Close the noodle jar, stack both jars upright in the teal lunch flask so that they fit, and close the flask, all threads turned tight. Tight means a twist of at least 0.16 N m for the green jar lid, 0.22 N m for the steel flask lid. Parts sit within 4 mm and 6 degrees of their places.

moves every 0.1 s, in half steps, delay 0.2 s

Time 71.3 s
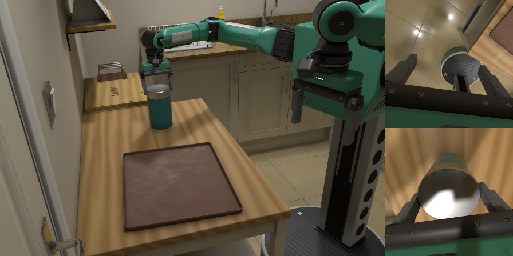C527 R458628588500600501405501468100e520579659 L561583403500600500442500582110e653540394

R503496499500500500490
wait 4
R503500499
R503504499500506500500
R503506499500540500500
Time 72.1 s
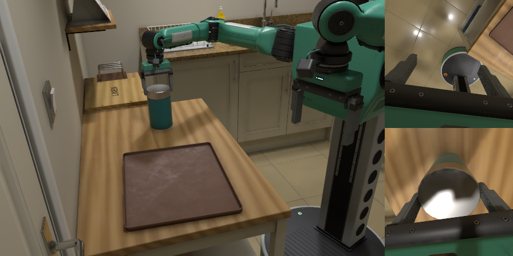C527 R458628588500600501405501468100e520579659 L561583403500600500442500582110e653540395

R503508499500578500500e499496497
R503508499500594500500e498494496
R503510499500598500500
R503510499499598502500
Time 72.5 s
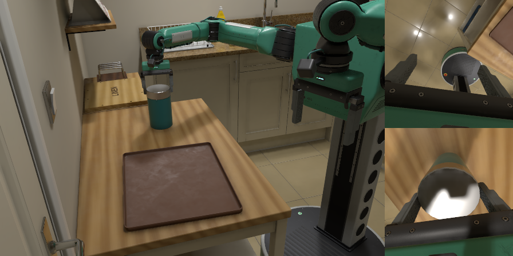C527 R458628588501600501400501496100e520579659 L561583403500600500442500582110e653540394

R503512499499598502500
R503512499500598500500
R504514500500598500500
R504514500500598500500
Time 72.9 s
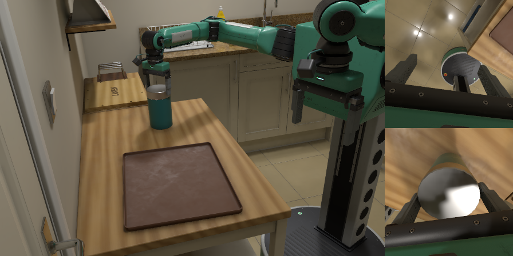C527 R458628588501600500422501563100e520579659 L561583403500600500442500582110e653540394

R504514500500598500500
R504516500500598500500e499498497
R503516499501598498500e498496496
R504518498501598498500e497500498
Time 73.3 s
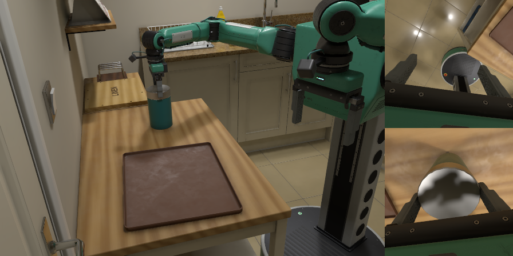C527 R458628588500600499493501600100e520579659 L561583403500600500442500582110e653540394

R504518498500594500500e499500497
R504518498501576498500
R504518498499554497500
R504518498498544499500
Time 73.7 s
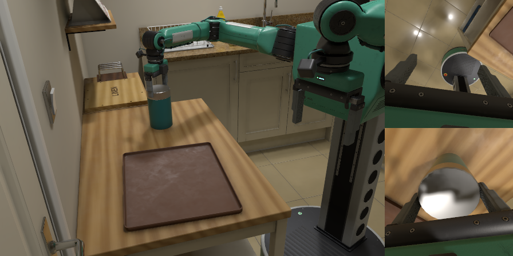C527 R458628588499600500558501581100e520578659 L562583403500600500442500582110e653540395

R504518498500542500500
R504518498500544500500
R504518498498542499500
R503518499498532499500
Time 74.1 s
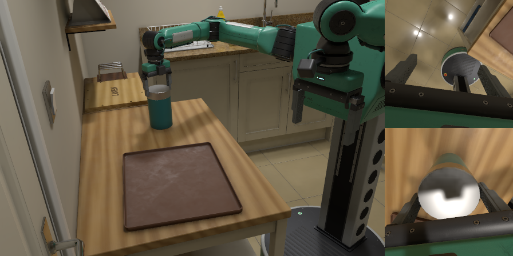C527 R458629588499600500579501561100e520579659 L562583403500600500442500582110e653540395

R503518499498522499500
R500500500500498500500
hold
hold
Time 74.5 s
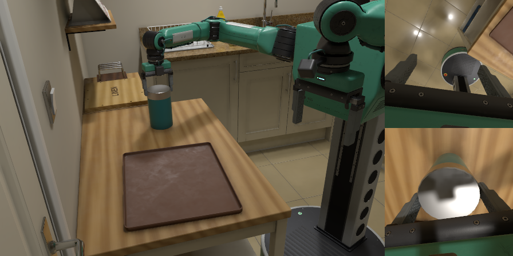C527 R459629588499600500591501541100e520579659 L562583403500600500442500581110e653540395

hold
hold
R502500501500500500510
hold
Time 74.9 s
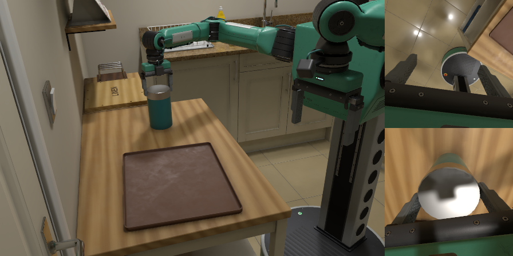C527 R458629588499600500589501545100e520579659 L561583403500600500442500581110e653540395

R503498499
R504480500
R504460500
R512442500
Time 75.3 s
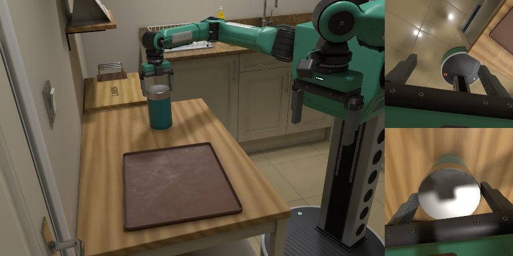C527 R458629588500600500589500545110e520579659 L561583403500600500442500581110e653540395

R522430499
R539426499
R557434500
R566450501
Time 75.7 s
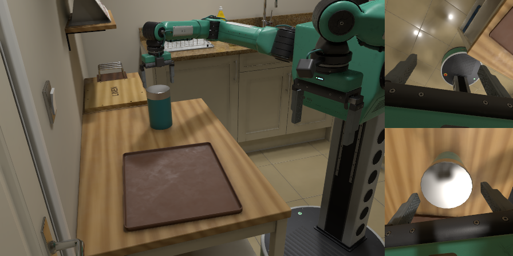C527 R461616588499600500589501545110e521578660 L561583403500600500442500582110e653540395

R566468501
R555482499
R543492499
R526498500
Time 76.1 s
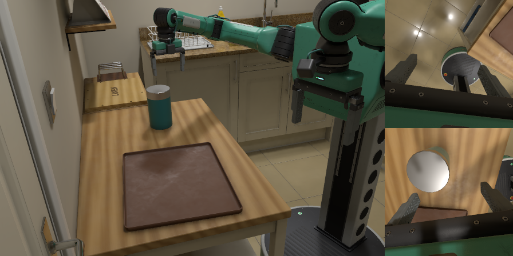C527 R474606589499600500589501545110e525579663 L561583403500600500442500581110e653540395

hold
hold
hold
hold
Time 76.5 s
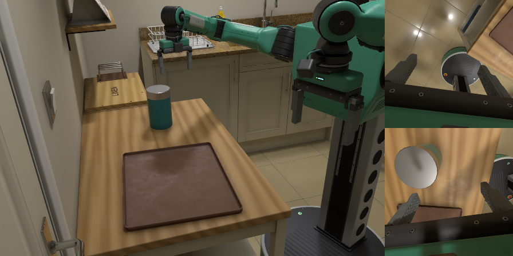C527 R478606589499600500589501545110e526580664 L561583403500600500442500581110e653540395

hold
hold
hold
hold
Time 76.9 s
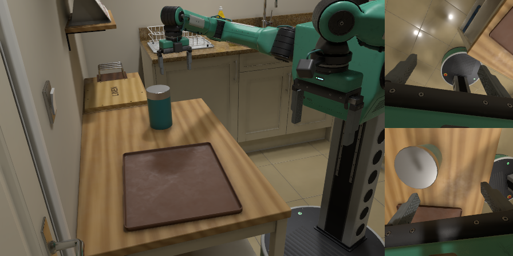C527 R478606589499600500589501545110e526580664 L561583403500600500442500582110e653540395

hold
hold
hold
hold
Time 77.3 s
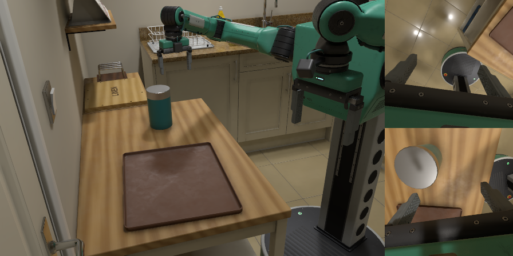C527 R478606589499600500589501545110e526580664 L561583403500600500442500582110e653540395

done
